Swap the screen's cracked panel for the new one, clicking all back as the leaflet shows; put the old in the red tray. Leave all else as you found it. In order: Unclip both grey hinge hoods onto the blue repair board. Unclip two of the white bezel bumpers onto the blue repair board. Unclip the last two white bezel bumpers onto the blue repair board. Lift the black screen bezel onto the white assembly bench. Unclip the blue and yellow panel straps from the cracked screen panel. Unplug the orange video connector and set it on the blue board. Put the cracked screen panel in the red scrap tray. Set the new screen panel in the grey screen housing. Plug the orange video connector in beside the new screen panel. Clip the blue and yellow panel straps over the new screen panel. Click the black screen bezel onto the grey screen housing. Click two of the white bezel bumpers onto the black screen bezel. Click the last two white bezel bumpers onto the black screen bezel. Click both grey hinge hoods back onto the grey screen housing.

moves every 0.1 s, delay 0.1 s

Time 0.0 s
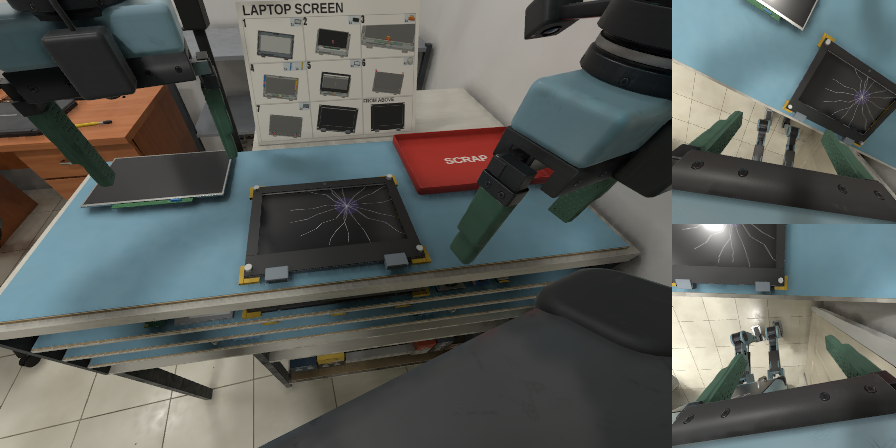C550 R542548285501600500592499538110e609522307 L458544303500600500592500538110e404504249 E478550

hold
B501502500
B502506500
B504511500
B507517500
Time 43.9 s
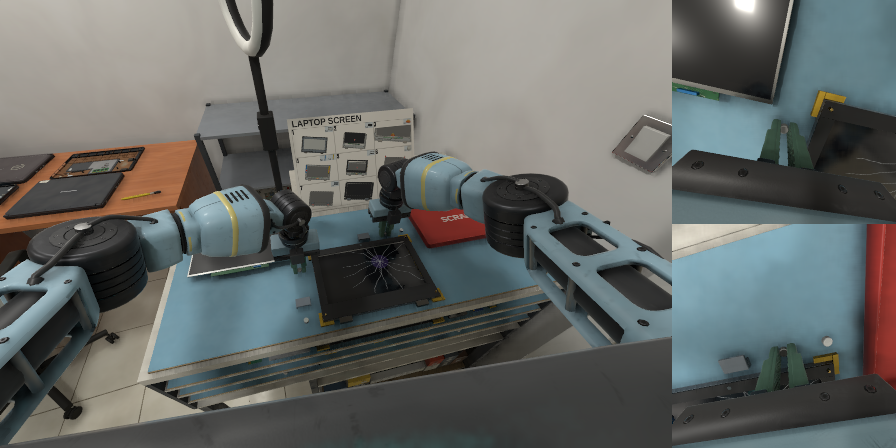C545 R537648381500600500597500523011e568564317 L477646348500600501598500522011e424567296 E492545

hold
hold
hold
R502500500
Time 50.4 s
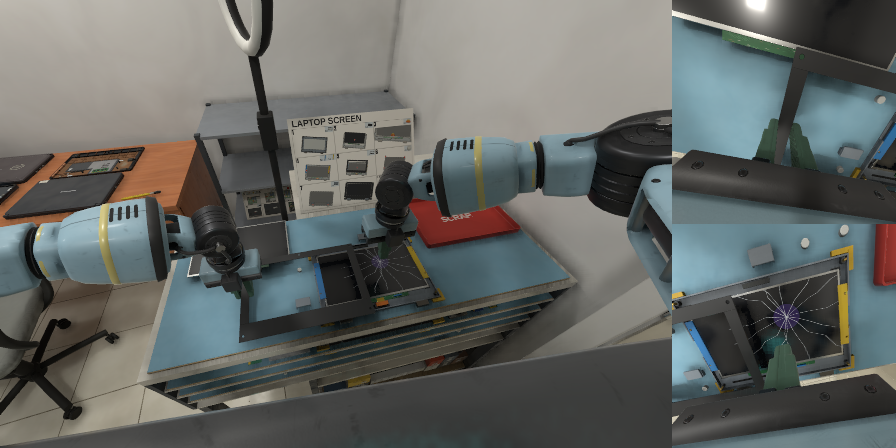C545 R529629346500600500597499523000e591541313 L445638323500600501598500522018e388558281 E492545

L450500483e468493468
L449500482e470492466
L450500482
L450501482
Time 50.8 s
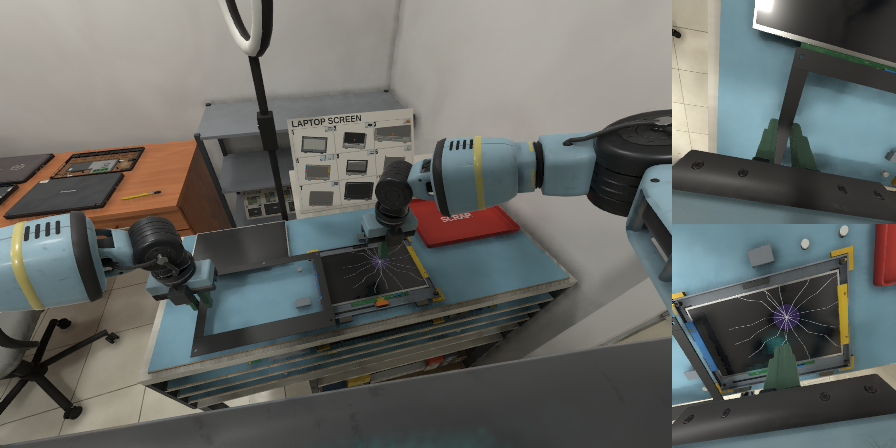C545 R529629346500600500597499523000e591541313 L423637316500600501598500522018e373555267 E492545

L452503484
L467513489
L482523493
L493522497
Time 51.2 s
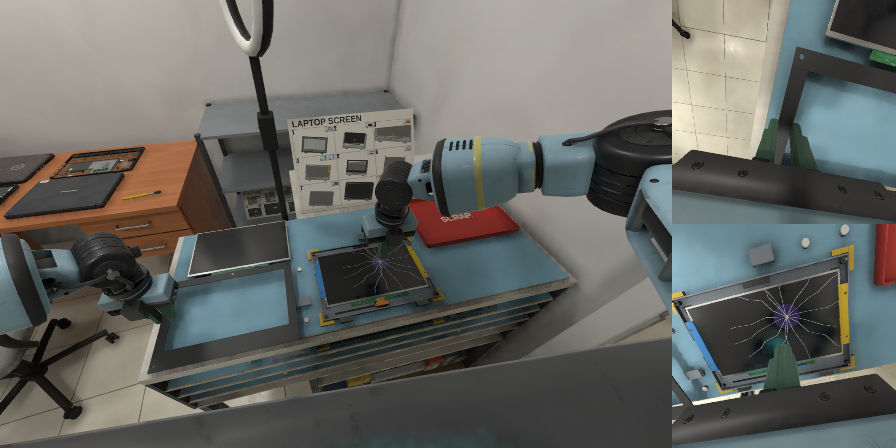C545 R529629346501600500597499523000e591541314 L406641310500600500598500522018e365555253 E492545

L498514500
L500507500
hold
hold
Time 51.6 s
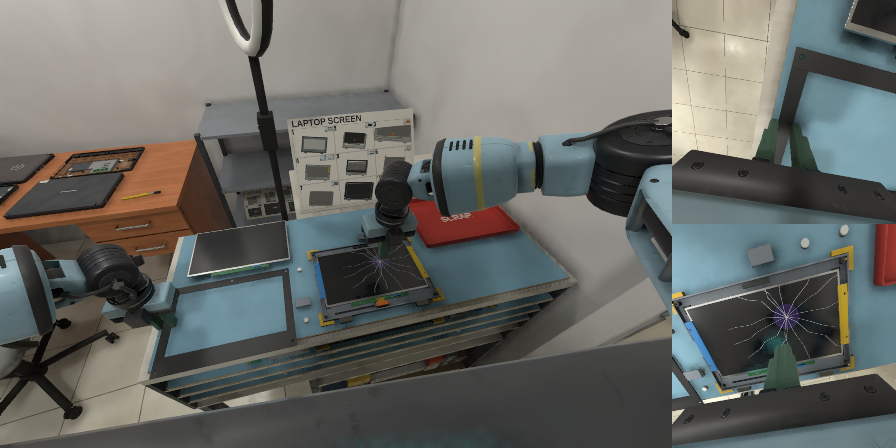C545 R529629346501600500597499523000e591541313 L405646310500600501598500522018e365557253 E492545

hold
R508502503500500500525 L500502500499500500510
R518504505
R530507509 L501502500
R538509512 L502500500
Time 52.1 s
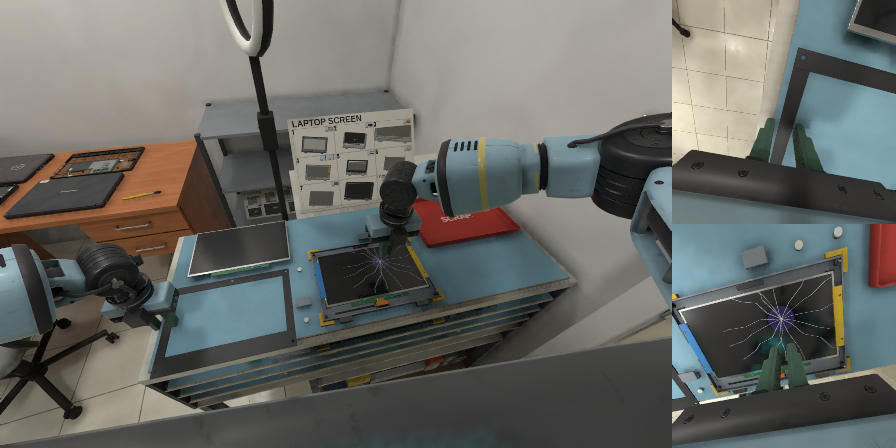C545 R533630347501600500597499523018e594542313 L405646310500600500597500522027e365557253 E492545

R542509513e523504490 L502492500
R541508512e520503490 L504481501
R533506510e515503491 L513473504
R523505507e510503494 L524473508500500500497
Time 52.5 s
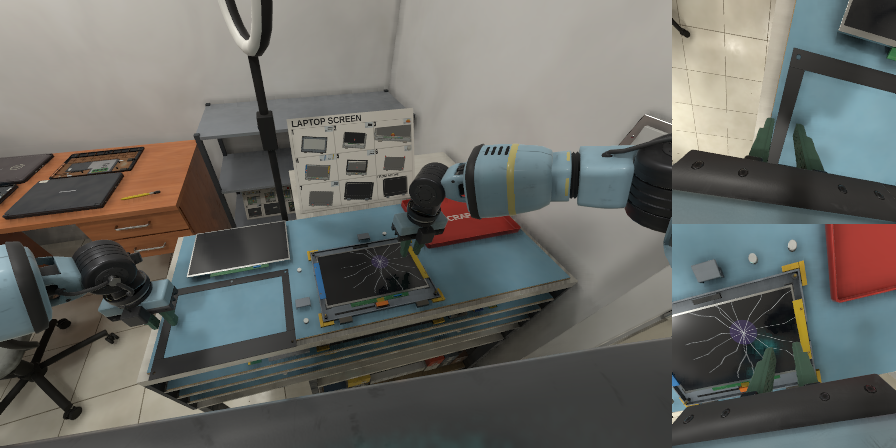C545 R550633352501600500597499523025e603544308 L406642309500600500598500522028e364556252 E492545

R511504503 L537484513500500500500
L545495516e521499535
R500499501 L549498518e526499538
L550498517
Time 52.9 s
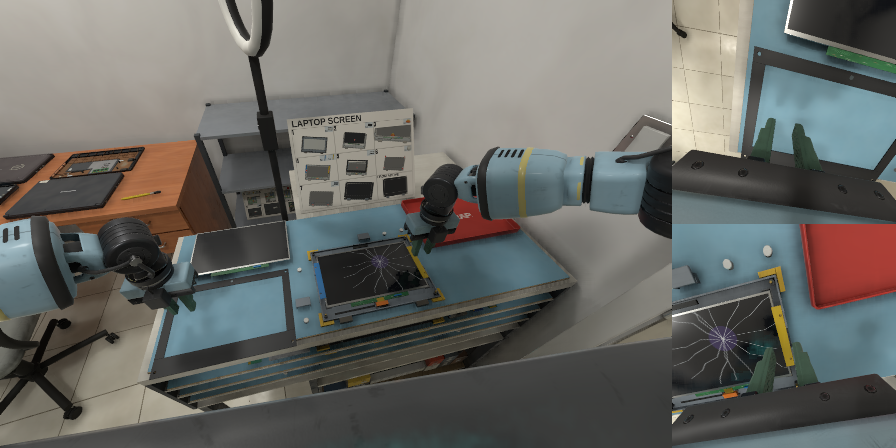C545 R556635354501600500597499523025e606545307 L420635315500600500598500522025e370554262 E492545

L549499516
L549499516
L549499517
L549499517
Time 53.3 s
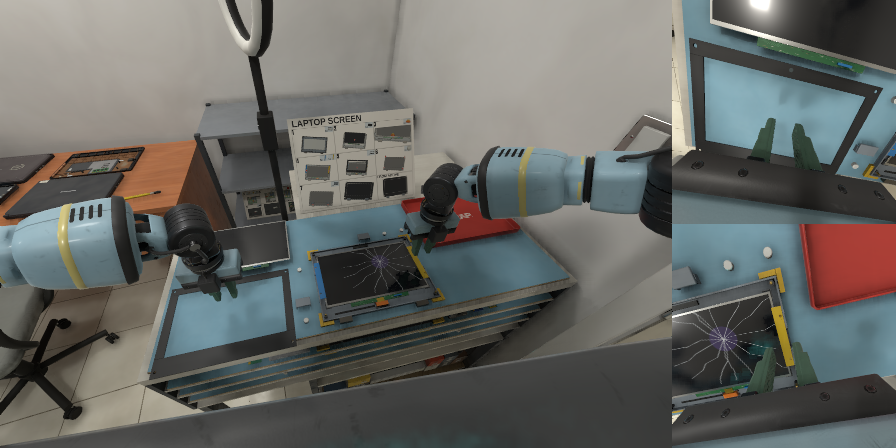C545 R556635354501600500597499523025e606545307 L442634322500600500597500522025e383555277 E492545

L549499517
L549499516
L549499516e543501521
L549499516
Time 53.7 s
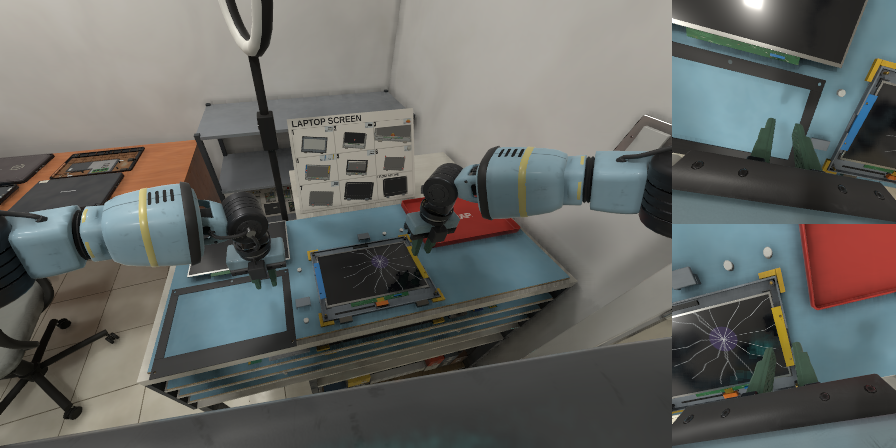C545 R556635354501600500597499523025e606545307 L463634329500600500597500522025e401557289 E492545

L548499517
L546500515
L537499512
L525499508
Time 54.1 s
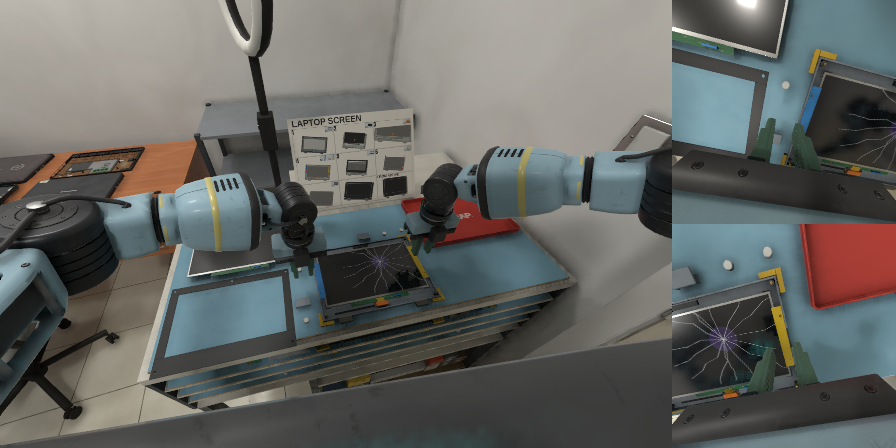C545 R556635354501600500597499523025e606545307 L484634337500600499597500522025e421559297 E492545

L512500504
L504500501
hold
hold
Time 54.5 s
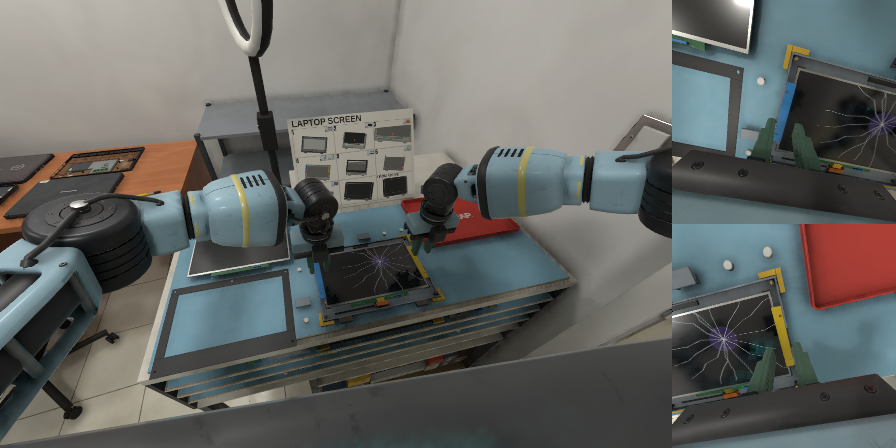C545 R556635354501600500597499523025e606545307 L491633339500600500598500522025e428559298 E492545

hold
R500510500 L500510500
R500519500499499501500 L499519500
R500523500 L499523499
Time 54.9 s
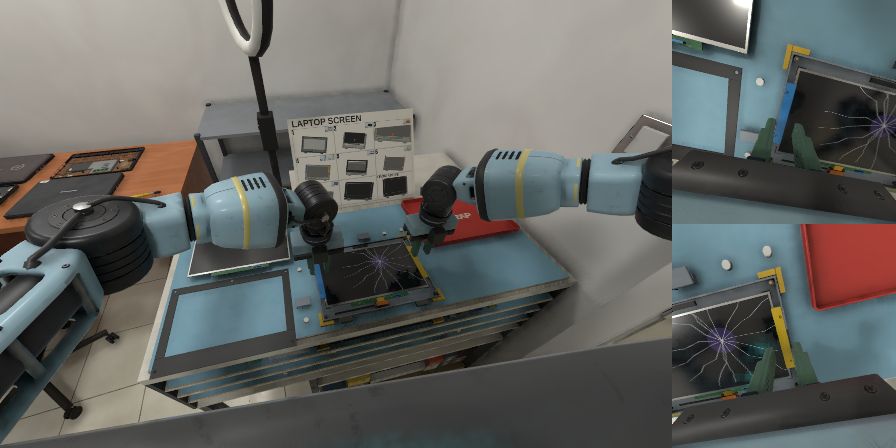C545 R556638354501600500597499523025e606546307 L491636339500600500597500522025e429560298 E492545

R500519501 L500520500
R500516500 L500517500
R500512499 L500512500
R500506500 L499507500
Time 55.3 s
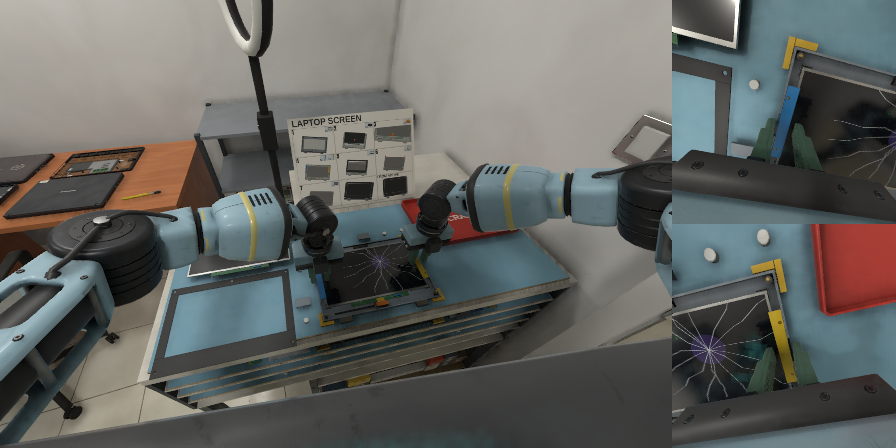C545 R556646354500600499597500524025e604551308 L491644339500600500598500522025e430565297 E492545

hold
hold
R500504500500500500475 L500502500500500500475
hold
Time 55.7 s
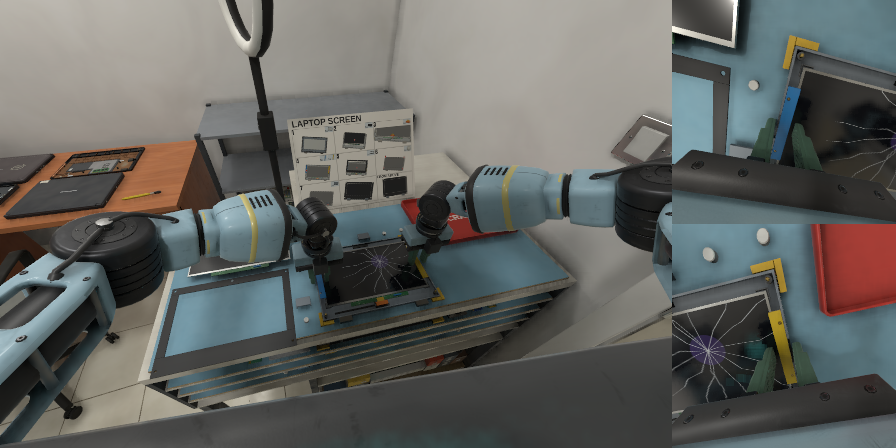C545 R556646355499600499597501524025e604552308 L491645339501600500598499522023e430566297 E492545

hold
hold
hold
hold
R500503500501500498500 L500502500499500503500
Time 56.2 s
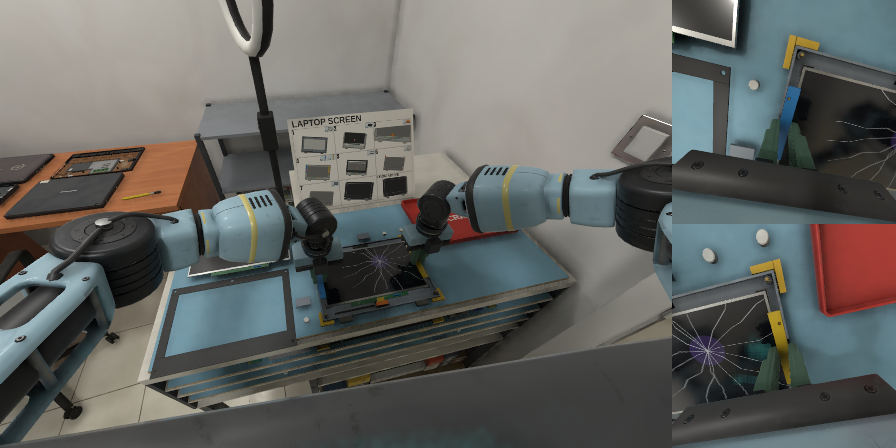C545 R556646355500600500597500523014e604552308 L491645339501600500598499522014e430566297 E492545

R500503500501500495500 L500501500499500506500
R500502500501500493500 L500501500499500507500
R500502500501500494500e491495505 L500501500499500505500
R500501500500500500500 L500500501499500500500
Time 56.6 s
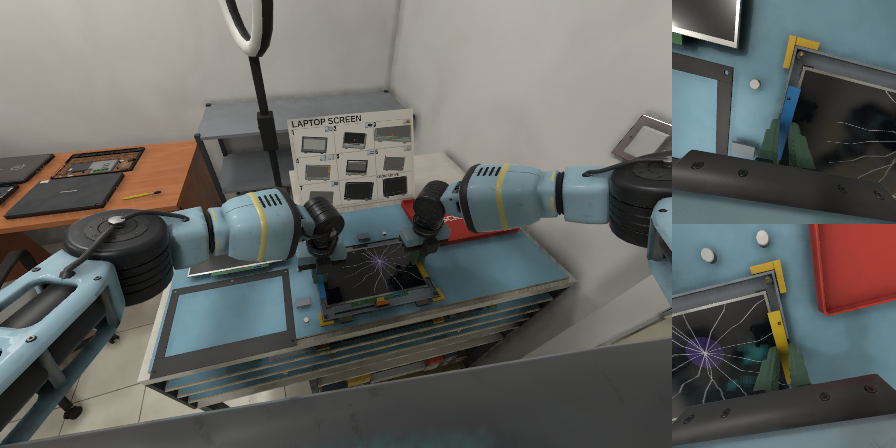C545 R556646355507600501597493523014e602551309 L491644339493600499597507522014e434565298 E492545

R500499499499500505500 L500499501500500496500
R500495499499500506500 L500494500502500494500
R499491500499500505500 L500490500502500495500
R499492500 L500492500
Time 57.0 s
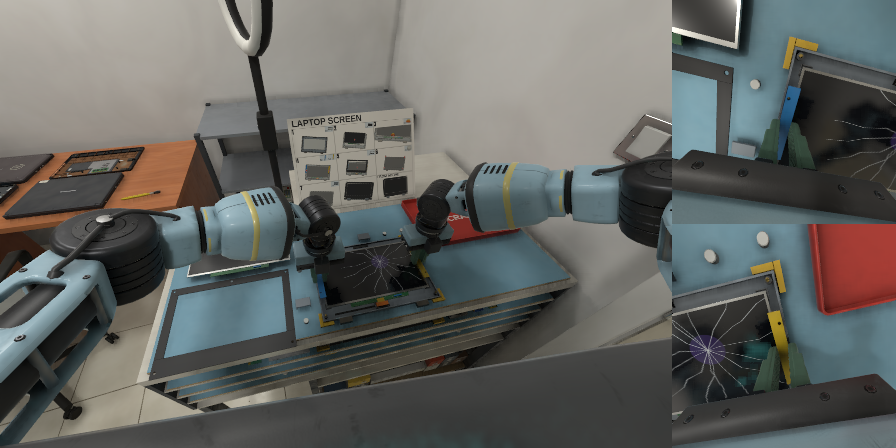C545 R556644354501600500597499523014e603550308 L491642338498600500598501522014e431565297 E492545

L500498500500500499500
hold
hold
hold
hold
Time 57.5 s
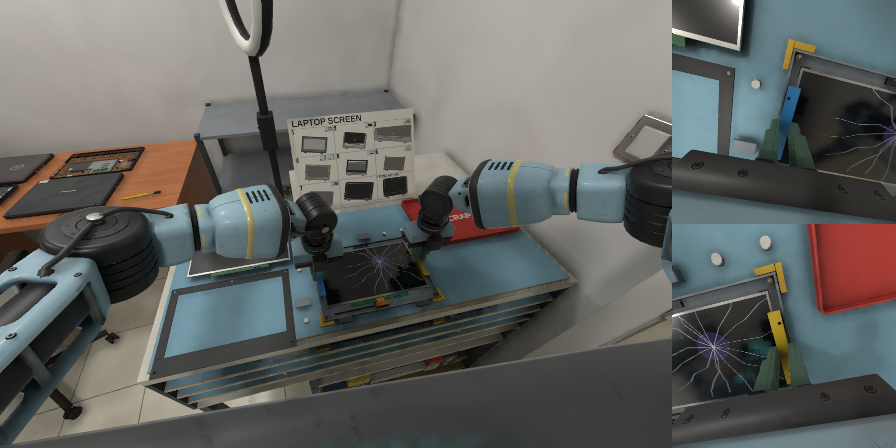C545 R556643354500600500597500523014e605549308 L491641339500600501598500522014e429564297 E492545

R500501499 L500501499
L500502499
hold
R501501500
hold
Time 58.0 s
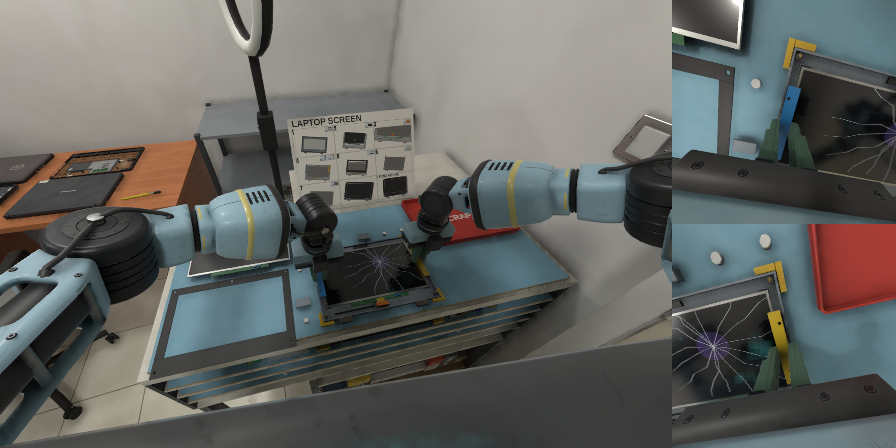C545 R556643354500600500597500523014e605549308 L491642338500600501598500522014e429564297 E492545

hold
R500504500
R500508500
R499510500
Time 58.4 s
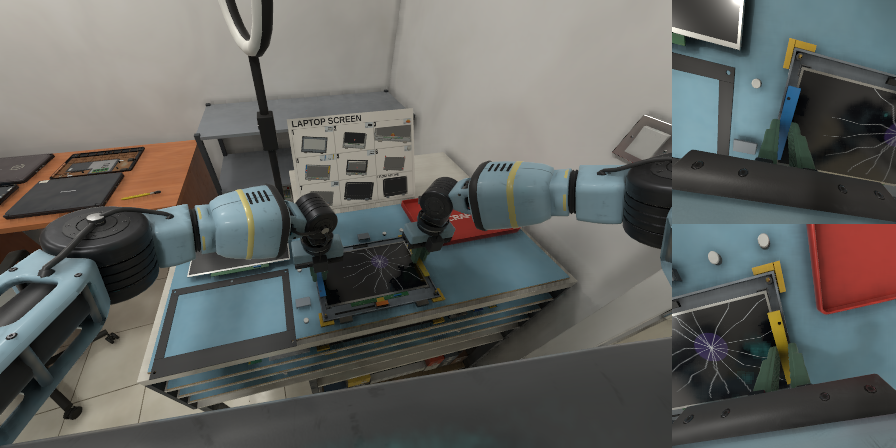C545 R556644354500600500597500523014e605550308 L491642339500600501598500522014e429564297 E492545

R499508500500500500511
R500505500
hold
hold
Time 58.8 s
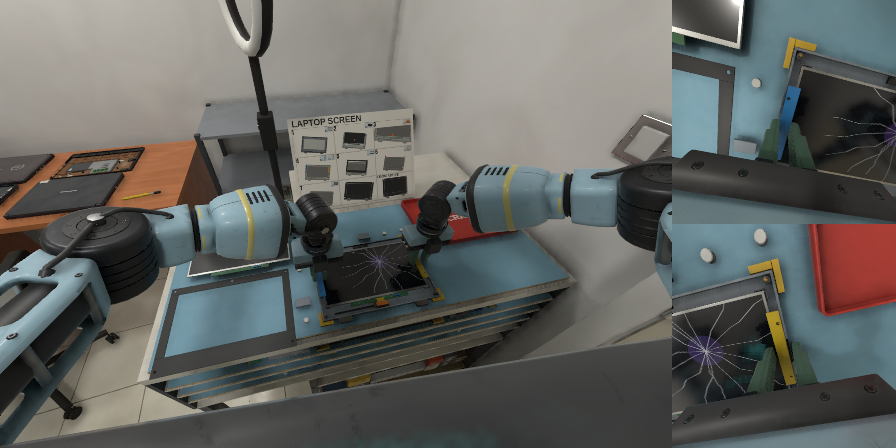C545 R556646354500600500597500523024e604551308 L491642339500600501598500522014e429564297 E492545

R498504499500500500476
hold
hold
hold
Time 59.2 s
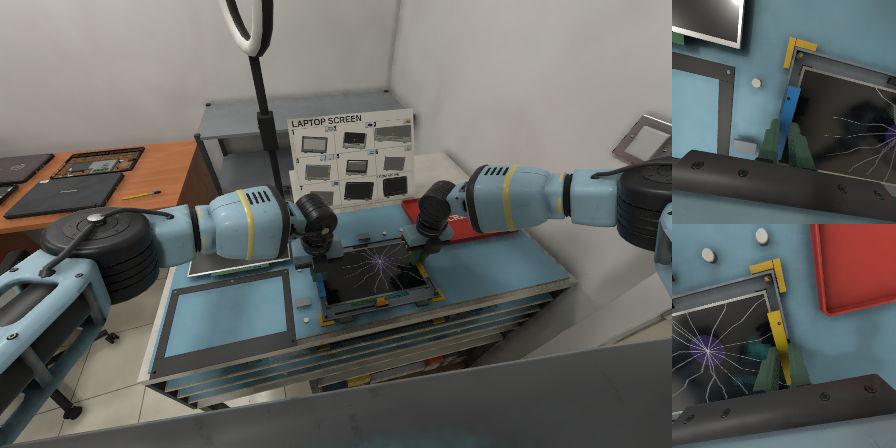C545 R556646354500600500597500523014e604551308 L491642339500600501598500522014e429564297 E492545

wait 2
R500504500500499498500
R500504500501499496500
R500503500502500494500
R500503500502500492500
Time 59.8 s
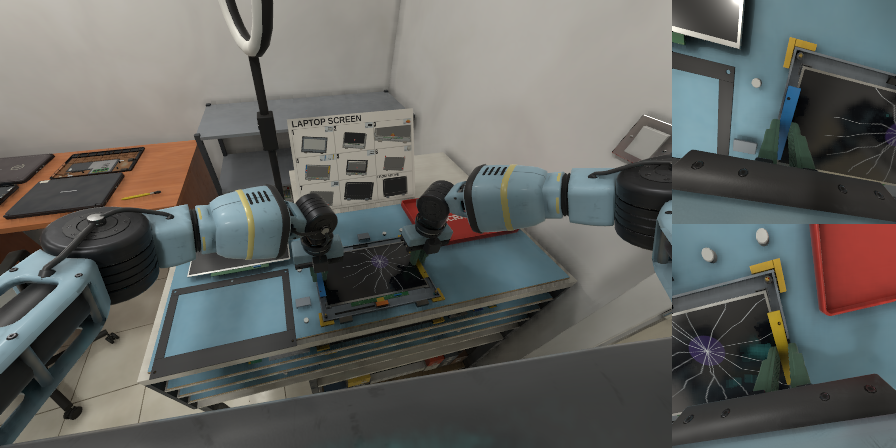C545 R556646354502600500597498523014e603551309 L491642339500600501598500522014e429564297 E492545

R500503500501500492500
R500503500501499495500e490496505
R500503500501499499500
R500502500500500503500 L500500500
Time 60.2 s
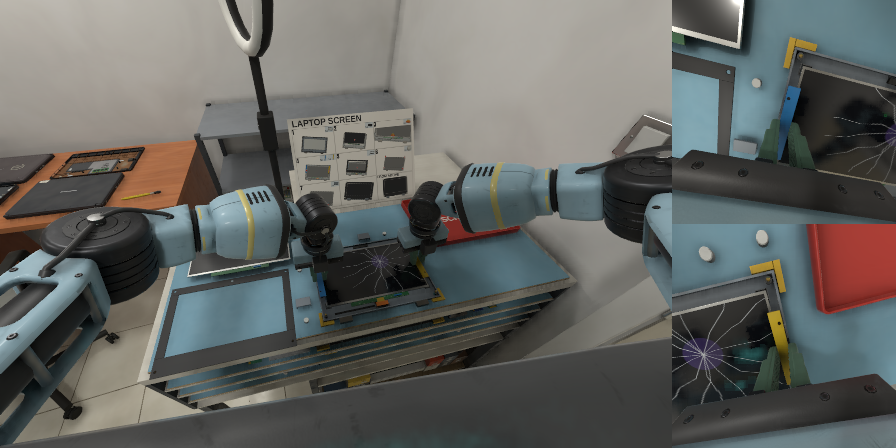C545 R556645354511599502597488523014e599549311 L491642339500600501598500522014e429564297 E492545

R500501500498500507500
R500499500498500509500
R499494500499500507500
R500491499499500504500
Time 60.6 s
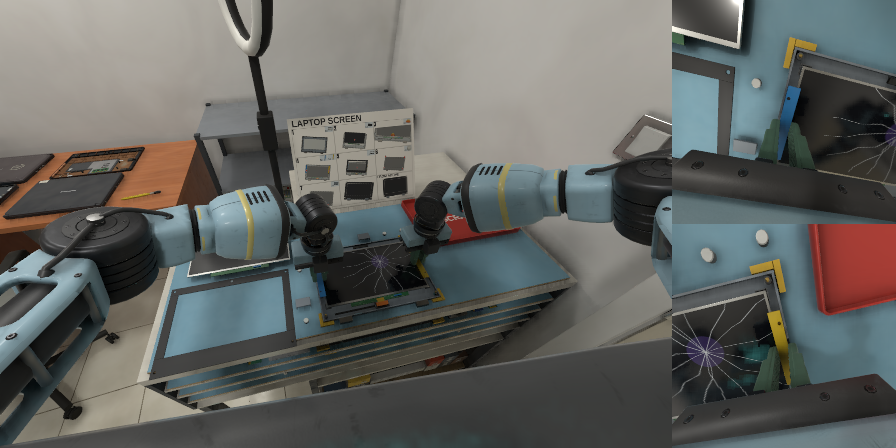C545 R556645354503600501597497523014e603550308 L491642338500600501598500522014e429564297 E492545

hold
R500499500
hold
hold
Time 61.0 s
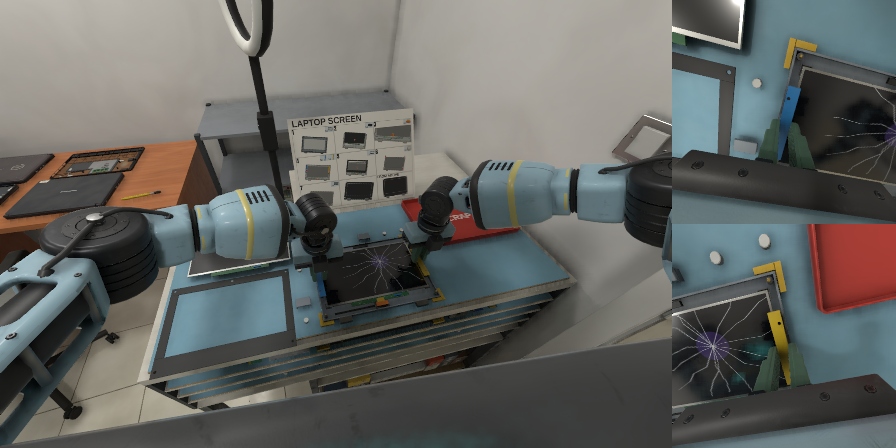C545 R556643354500600500597501523014e605549308 L491642338500600501598500522014e429564297 E492545

R500503500
R500505499
R500507499
R500507500
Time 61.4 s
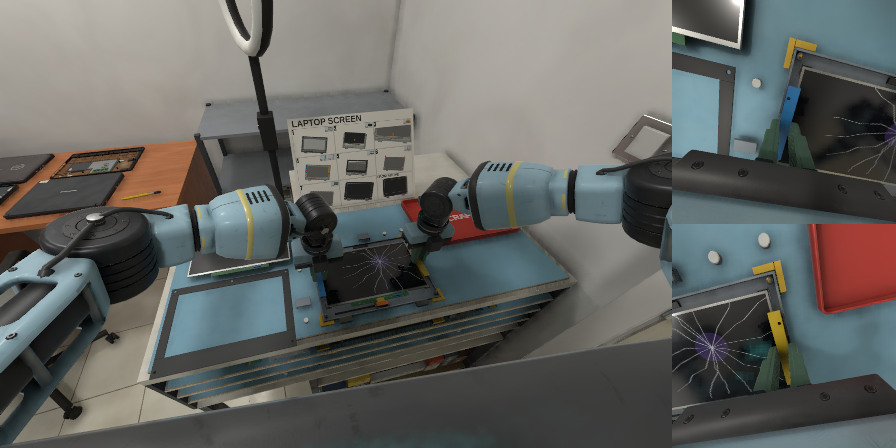C545 R556644354500600500597500523014e604550308 L491642338500600501598500522014e429564297 E492545

R500506501
R500505500500500500511
hold
R500504499
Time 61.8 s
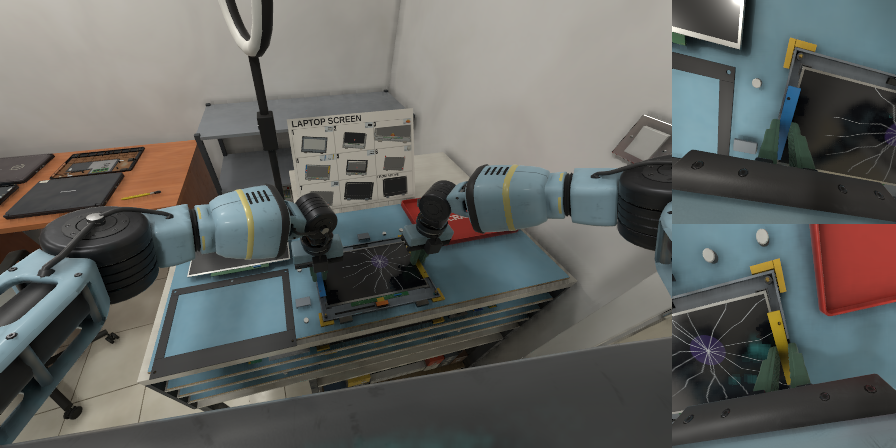C545 R556646354500600500597500523016e604551308 L491642339500600501598500522014e429564297 E492545

hold
R498504499500499500476
hold
hold
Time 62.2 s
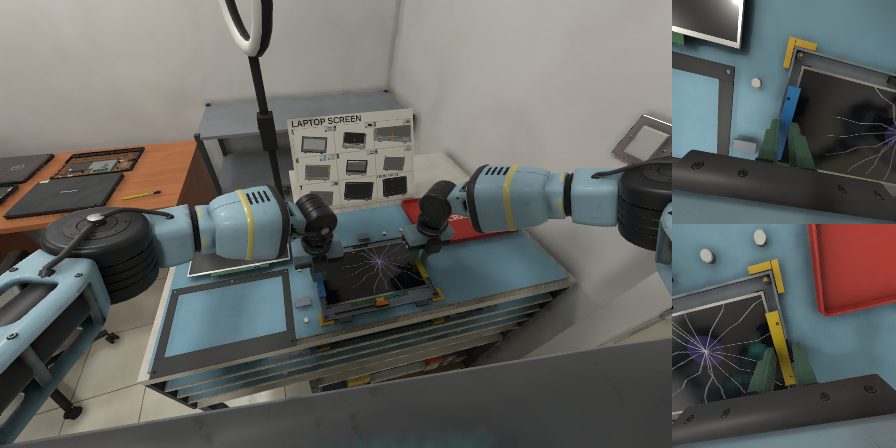C545 R556646354499600500597501523017e604551308 L491642338500600501598500522014e429564297 E492545

hold
R500504499500500500500
hold
hold
R500504499500500497500
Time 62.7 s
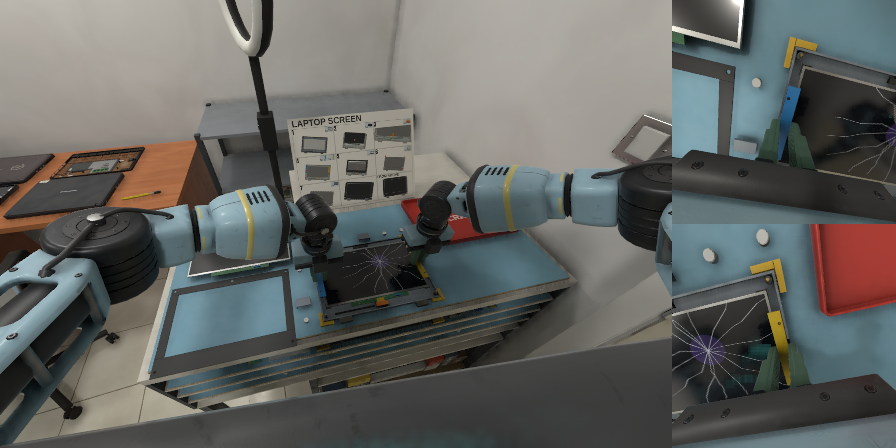C545 R556646354499600500597501523014e604551308 L491642338500600501598500522014e429564297 E492545

R500503500501500495500
R500503500501500493500
R500503500501500494500
R500502499500499499500
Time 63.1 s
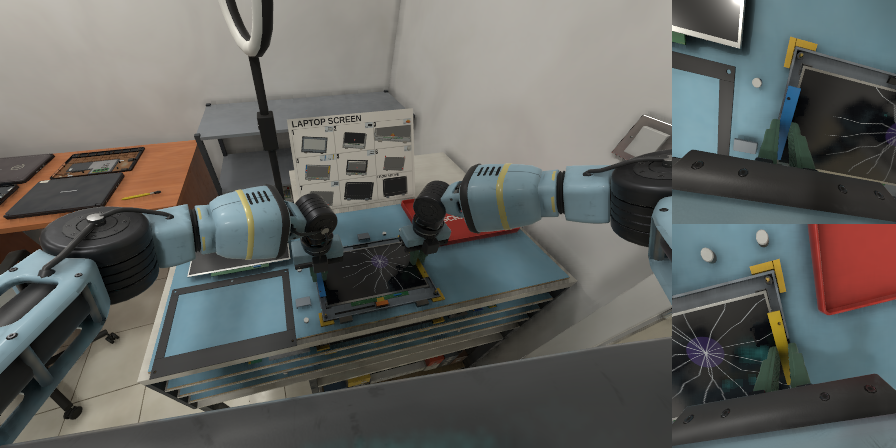C545 R556646354507600501597493523014e602550309 L491642339500600501598500522014e429564297 E492545

R500500499499499504500
R500495499499500506500
R500491500499500506500
R500492500
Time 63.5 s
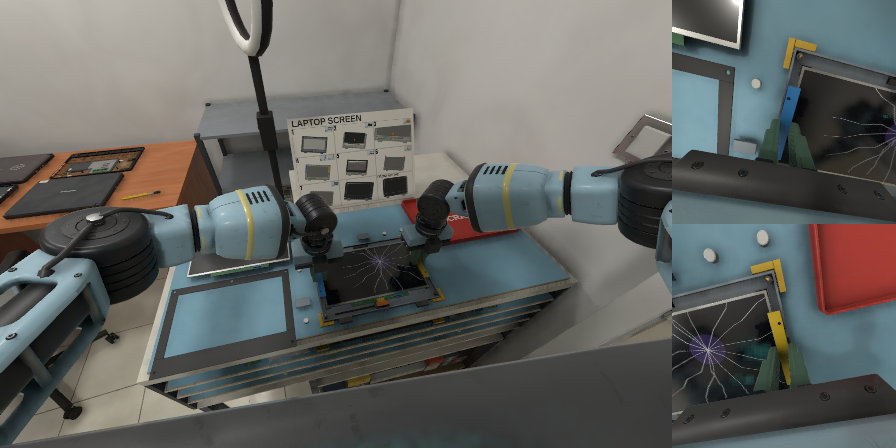C545 R556644354501600500597499523014e603550308 L491642338500600501598500522014e429564297 E492545

hold
hold
hold
R504497499 L496497497
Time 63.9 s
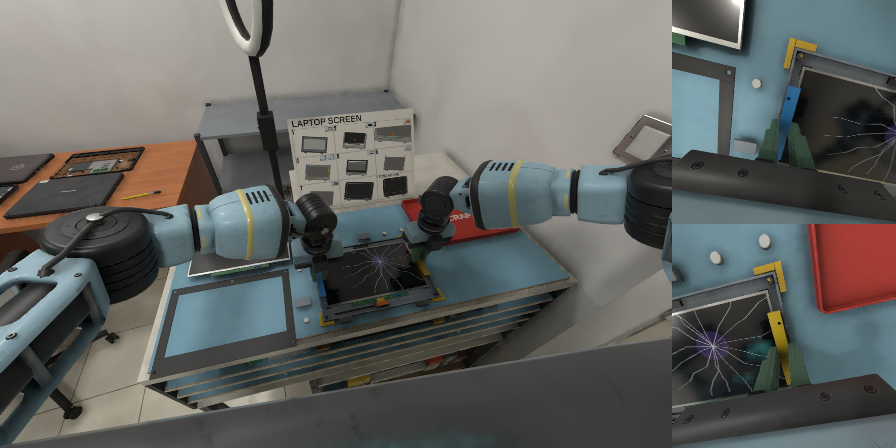C545 R556643354500600500597501523014e605550307 L491642338500600501598500522014e429564297 E492545

R510494497e507493496 L489493494
R522496494 L476494488
R530502491 L466499482
R523511493 L460501479
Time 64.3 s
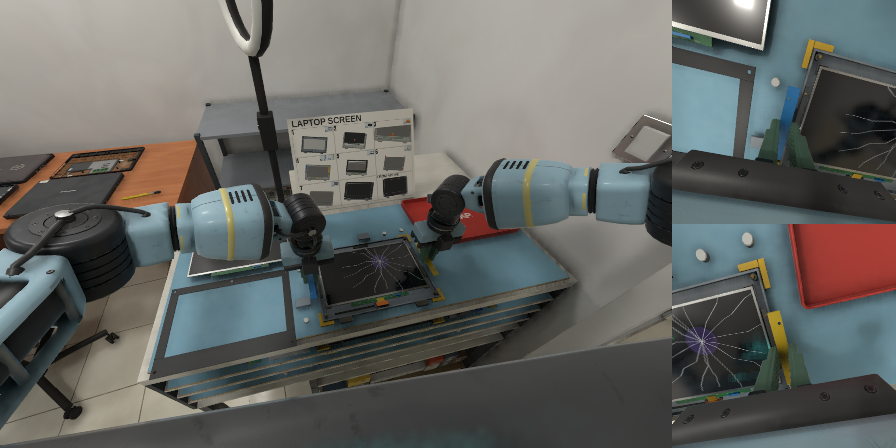C545 R563641352500600500597500523014e609548305 L483640335500600501598500522014e422562296 E492545

R510517497 L460501478
R502516500 L458502478
R500511500 L461503480
R500505500 L474510486
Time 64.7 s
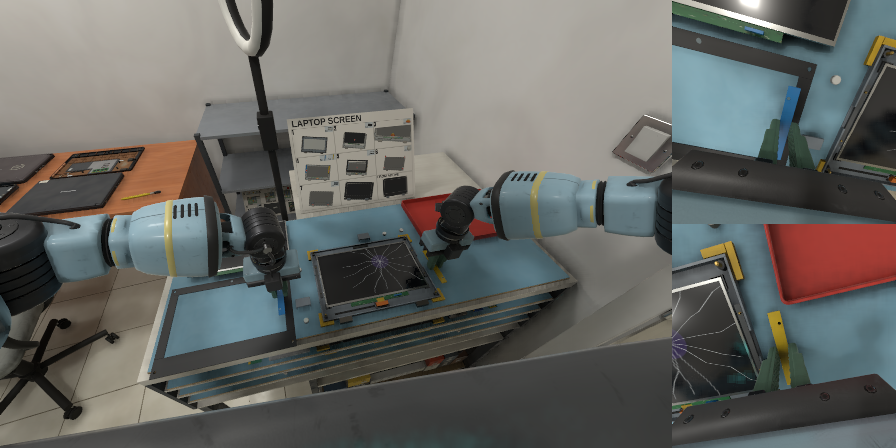C545 R567647351500600500597500523014e612551303 L466640325500600501598499522014e403560290 E492545

L487517492
L496517498
L499511501
L501506500
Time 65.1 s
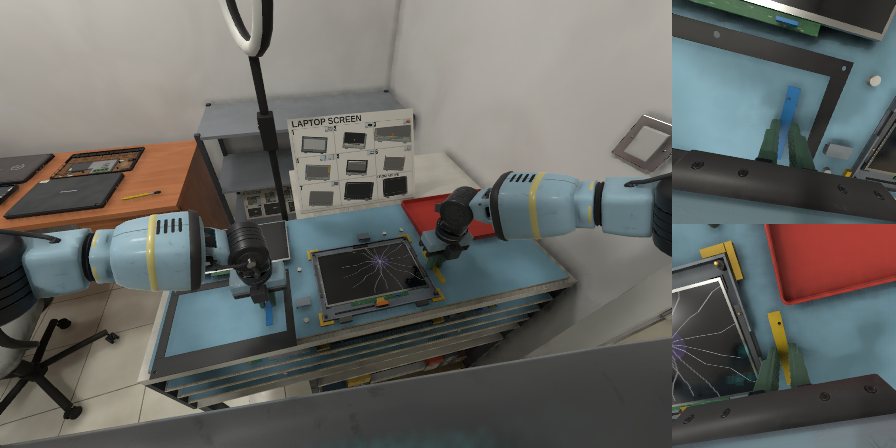C545 R567647351500600500597500523014e612551303 L461646322500600500598500522014e397563287 E492545

hold
hold
R500503500500500500510 L500503500500500500510
hold
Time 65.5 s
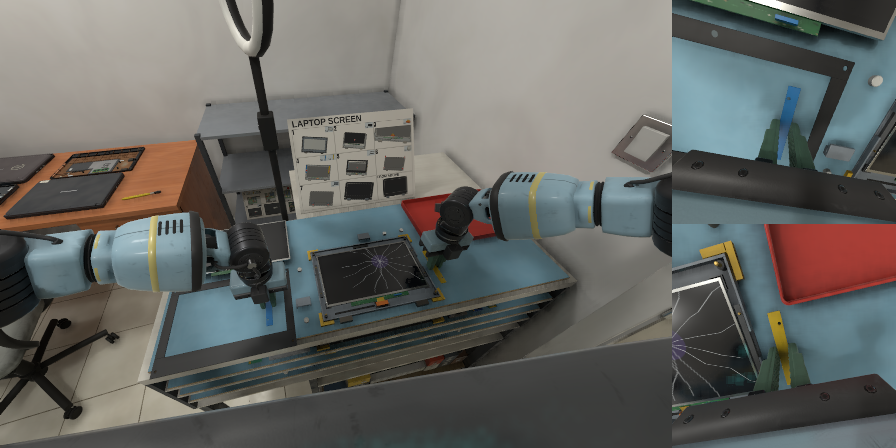C545 R567647351500600500597500523014e612551303 L461646322501600501598499522014e398563287 E492545

hold
hold
R501497500 L503498501
R501488500 L503490501
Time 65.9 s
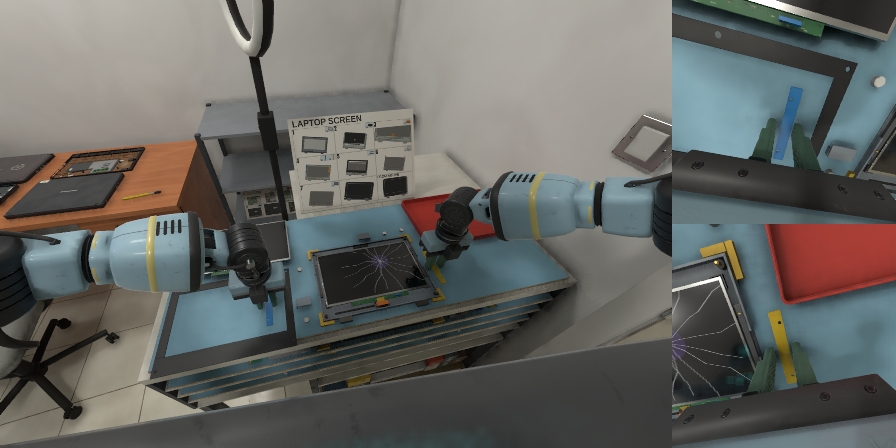C545 R567647351500600500597500523024e612551303 L460646322500600500598500522023e397563287 E492545

R493476500e501485499 L507479500e502485504
R479471497 L515471498500500500500
R465476494499500500476 L527475497500500500516
R456488493 L538487496
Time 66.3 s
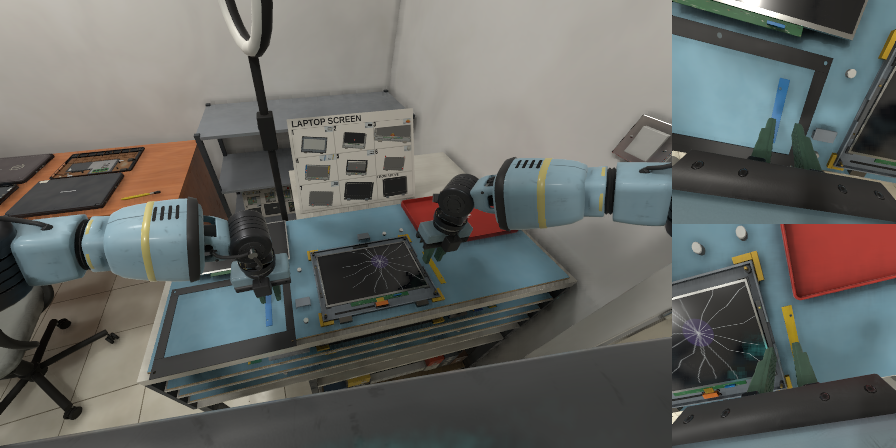C545 R561637350499600500597500523024e612546303 L465637322500600501598499522024e398558288 E492545

R451496493e472497517 L545497495
R449498492500500500500e468497518 L548499495
R455497493e471498514 L548498495
R467498494e478500510 L547498494
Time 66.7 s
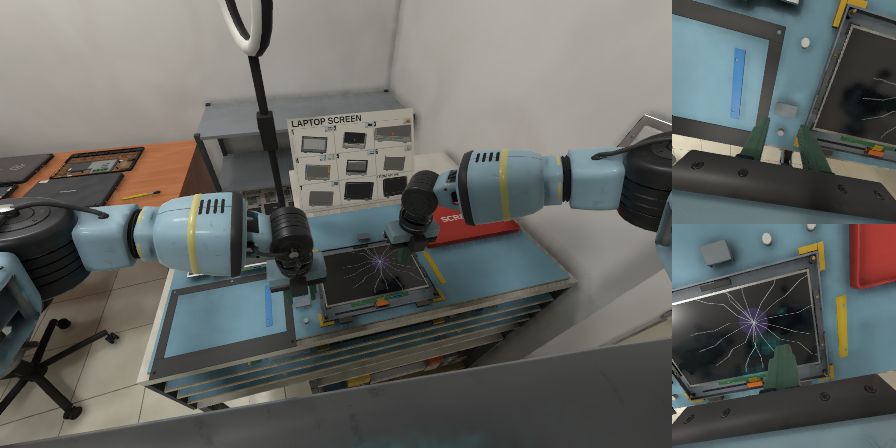C545 R540635346500600499597500523000e601544309 L485634319500600500598500522040e412558294 E492545

R480499497 L546498495
L546500495
R499500500 L540498496
L529499496
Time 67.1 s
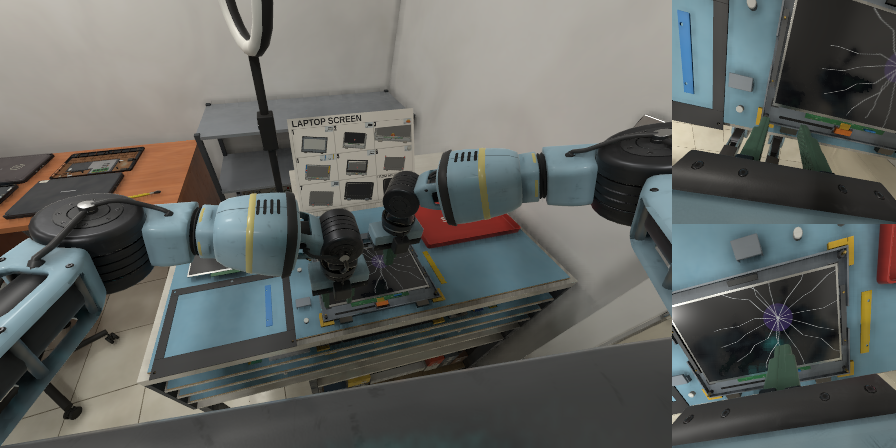C545 R533634345500600500597501523000e594544312 L505634317500600500598500522040e430560298 E492545

L517500497
hold
hold
hold
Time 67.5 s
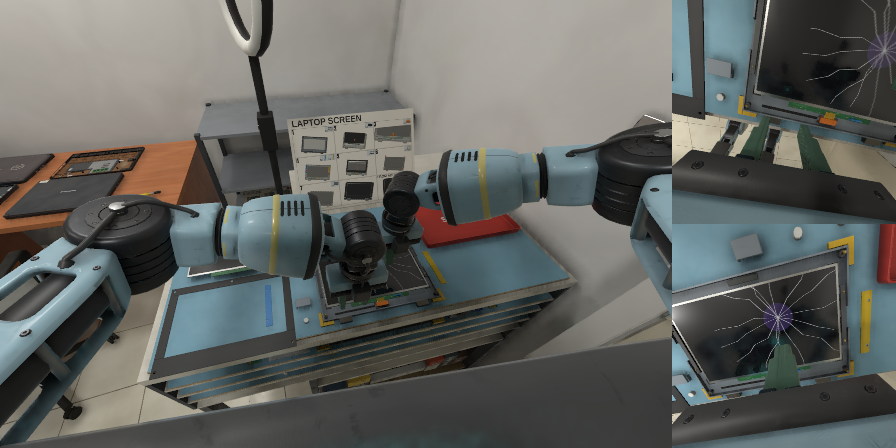C545 R533634345499600500597501523000e594544312 L511633316500600500598500522040e438560298 E492545

hold
B500498500
B501492501
B502484502
B503476502
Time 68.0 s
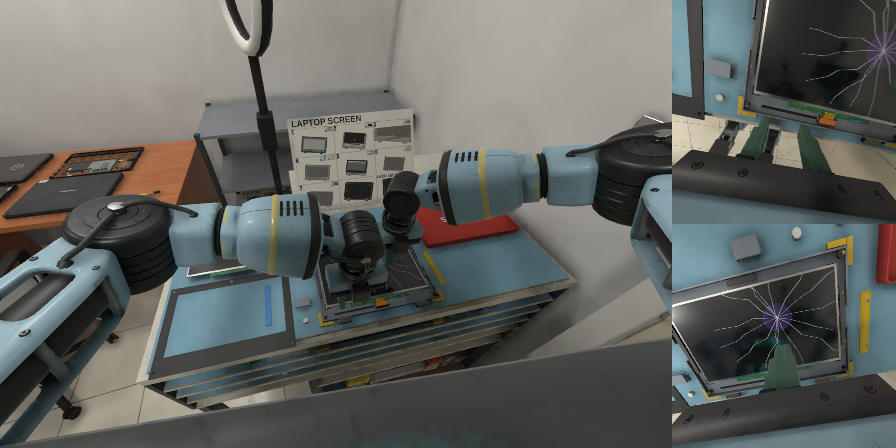C545 R533634345500600500597500523000e595544313 L511633317501600501598499522040e438560299 E492545

B504472502
B504470502
B503473502
B503478501
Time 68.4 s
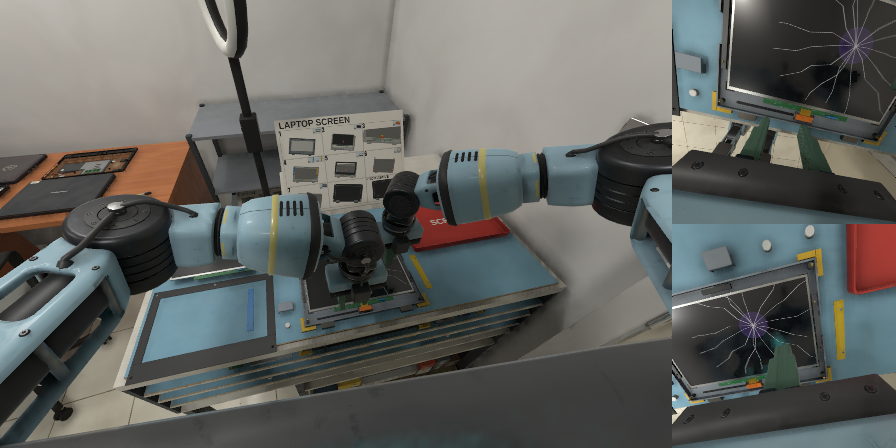C545 R533634345499600499597501523000e594544312 L511633316500600501598500522040e437560298 E492545

B502485501
R498500500
hold
hold
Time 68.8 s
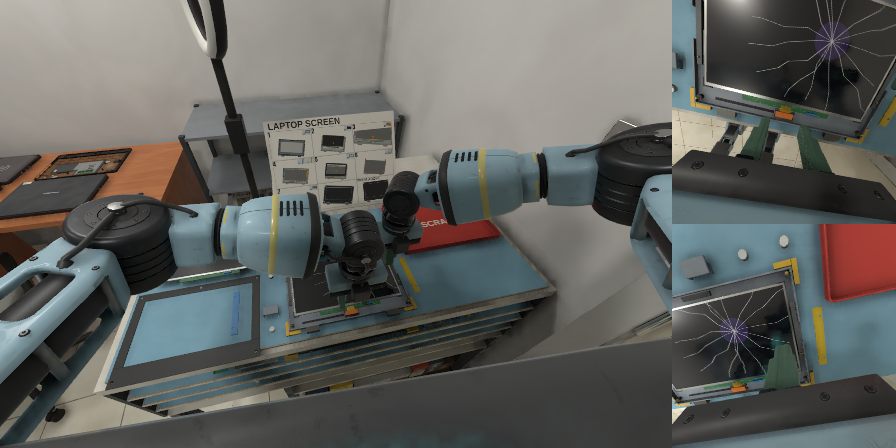C545 R532635345499600499597501523000e593544312 L510634316500600500598500522040e437560298 E492545

hold
hold
hold
hold
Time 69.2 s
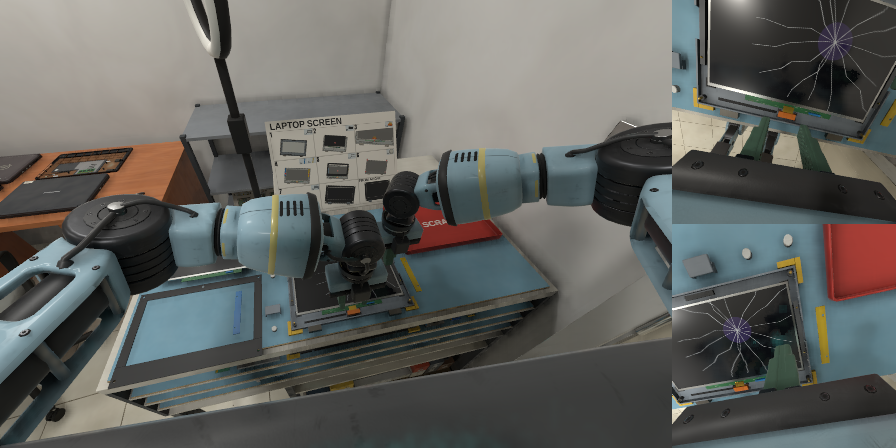C545 R533634345499600500597501523000e594544312 L511633316500600501598500522040e438560298 E492545

hold
R502500500500501500500 L502500500500501500500
R504500500500502499500 L504499500
hold
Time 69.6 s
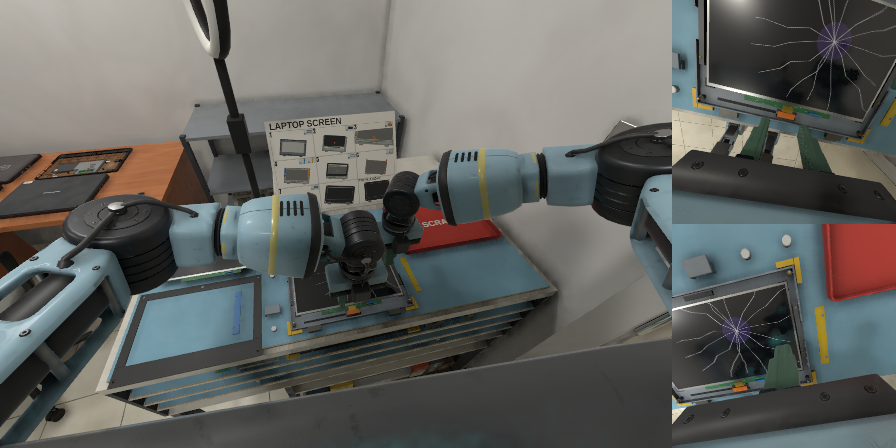C545 R533634345499600500597501523000e594544312 L511633316500600501598500521040e438560298 E492545

L501500500
hold
hold
hold
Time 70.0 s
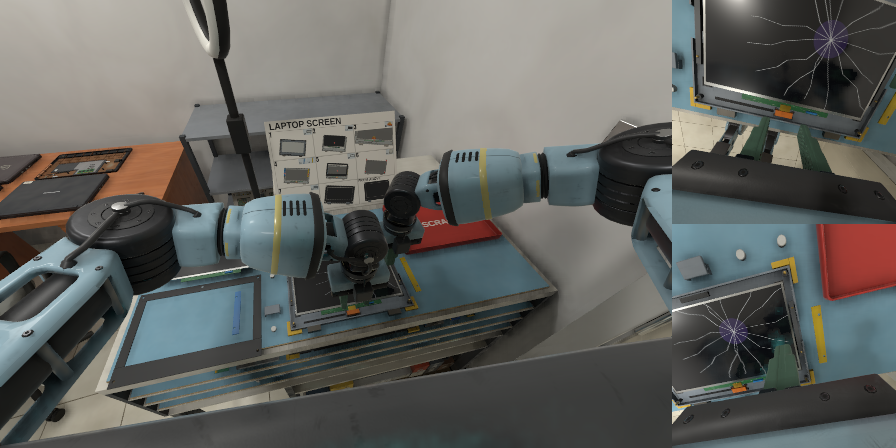C545 R534634345500600500598500522000e594544312 L512633316500600501598500521040e439560298 E492545

hold
hold
L500499500
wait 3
R501509500 L500507500
